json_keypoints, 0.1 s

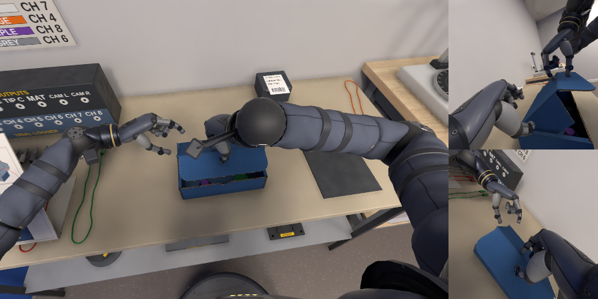R 429 -43 184, 0 4 -100, 94 34 1, 17, tips 15 24 124, 15 69 125, 6 43 72, -10 40 64, -22 39 58. L 516 71 140, -10 -72 -69, -46 65 -61, 36, tips 15 -12 124, 15 -82 125, 6 -44 74, -10 -41 65, -21 -39 59. Camera 122 -11 616, 58 -9 -81, -15 -99 0
{"right": {"points": [428.7, -47.3, 303.5, 411.5, -48.9, 183.4, 446.0, -36.6, 183.8], "thumb": [15.1, 24.5, 123.8], "index": [15.5, 68.9, 125.1], "middle": [6.5, 43.3, 71.8], "ring": [-9.7, 40.3, 64.0], "little": [-21.7, 39.2, 58.0]}, "left": {"points": [528.0, 157.1, 222.5, 502.7, 88.7, 123.1, 528.6, 52.6, 157.2], "thumb": [15.1, -11.9, 123.9], "index": [15.1, -82.2, 125.4], "middle": [6.3, -43.6, 73.8], "ring": [-9.6, -40.8, 65.5], "little": [-21.1, -39.1, 59.1]}}

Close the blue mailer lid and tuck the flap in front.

{"right": {"points": [428.9, -47.7, 303.1, 407.0, -50.8, 182.9, 450.9, -35.1, 183.5], "thumb": [14.6, 15.9, 124.8], "index": [15.1, 72.9, 125.7], "middle": [6.5, 43.4, 73.3], "ring": [-9.7, 40.4, 65.2], "little": [-21.6, 39.3, 59.3]}, "left": {"points": [531.9, 145.8, 230.6, 510.1, 85.6, 125.3, 532.4, 46.1, 158.2], "thumb": [15.1, -11.4, 123.9], "index": [15.1, -82.6, 125.3], "middle": [6.3, -43.6, 73.9], "ring": [-9.6, -40.8, 65.1], "little": [-20.8, -39.1, 59.3]}}
